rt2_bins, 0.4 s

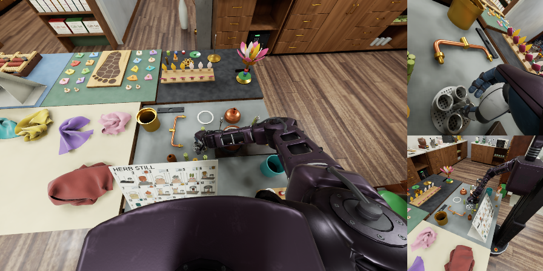R 453 -9 68, 0 0 -100, 87 50 0, 23, tips 13 22 104, 20 57 105, 5 58 105, -8 34 55, -18 32 50. Base. Camera 116 -6 776, 47 -3 -88, -7 -100 0

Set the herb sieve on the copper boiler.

0 128 128 113 128 128 128 171 128 126 129 128 129 128 128 129 129 128 128 128 128 128 128 128 128 128
